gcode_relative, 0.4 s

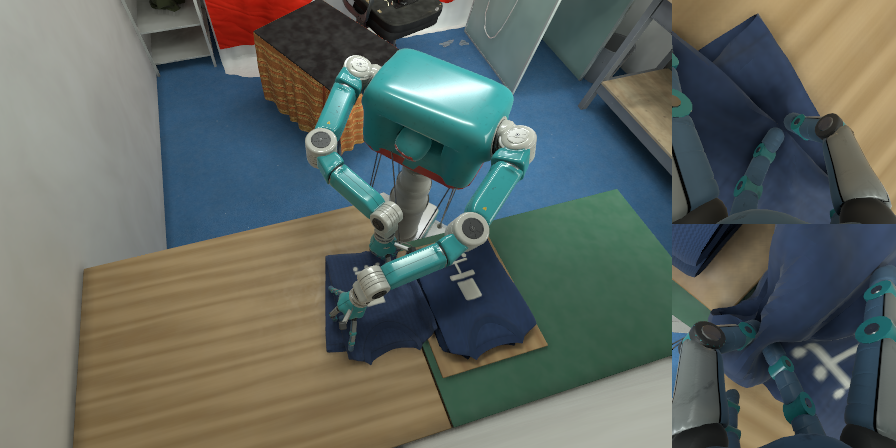R 467 92 33, 10 10 -99, 79 -62 2, 4, tips 0 -32 122, 85 0 117, 0 -15 117, -76 0 122. L 698 84 27, 37 -25 -90, 69 -58 44, 6, tips 0 10 123, 96 0 108, 0 -9 123, -94 0 111. Base. Camera 971 255 1132, -42 -28 -86, -56 83 0

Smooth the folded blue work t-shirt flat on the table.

T1 G91 G1 X0.0 Y0.0 Z0.0 A0.0 B0.0 C0.0 S0.0
T2 G91 G1 X0.1 Y-1.7 Z-0.5 A0.0 B0.0 C0.0 S6.0
T2 M100 (middle) 0.0 0.1 -0.3
